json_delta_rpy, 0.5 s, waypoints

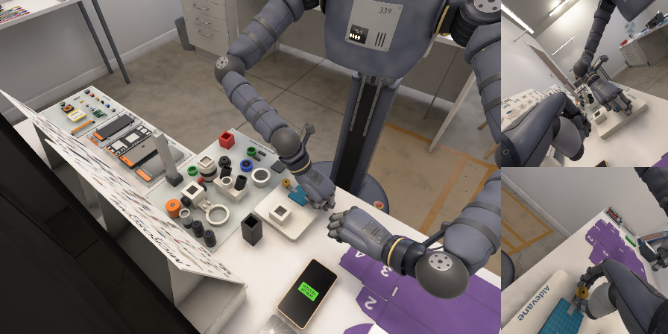R 463 68 40, 0 0 -100, -3 100 0, 16, tips 15 30 124, 24 60 125, 7 62 125, -10 43 56, -22 42 51. L 571 167 147, -11 -49 -87, 18 85 -50, 0, tips 21 -44 80, 18 -47 124, 6 -44 74, -10 -40 66, -22 -39 60. Base. Camera 942 232 754, -50 -42 -75, -59 80 -5

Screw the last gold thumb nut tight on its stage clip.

{"right": {"position": {"x": 1.1, "y": 1.0, "z": 0.4}, "rotation": {"roll": 0.5, "pitch": -0.1, "yaw": -8.3}, "grip": 0.02, "thumb": {"thumb_x": 3.4, "thumb_y": 28.0, "thumb_z": -10.5}, "index": {"index_x": -3.0, "index_y": -10.7, "index_z": -3.5}, "middle": {"middle_x": -1.5, "middle_y": -13.5, "middle_z": -6.0}, "ring": {"ring_x": -0.2, "ring_y": -0.3, "ring_z": -0.1}, "little": {"little_x": 0.5, "little_y": -0.4, "little_z": 0.3}}, "left": {"position": {"x": 0.1, "y": 0.4, "z": -0.1}, "thumb": {"thumb_x": 0.5, "thumb_y": -0.7, "thumb_z": 0.8}, "index": {"index_x": -0.2, "index_y": -1.3, "index_z": 0.8}, "middle": {"middle_x": 0.0, "middle_y": 0.3, "middle_z": -0.1}, "ring": {"ring_x": -0.1, "ring_y": -0.1, "ring_z": 0.2}, "little": {"little_x": 0.2, "little_y": -0.1, "little_z": 0.6}}, "base": {"forward": 0.1, "left": 0.0, "turn_left": 0.0}}
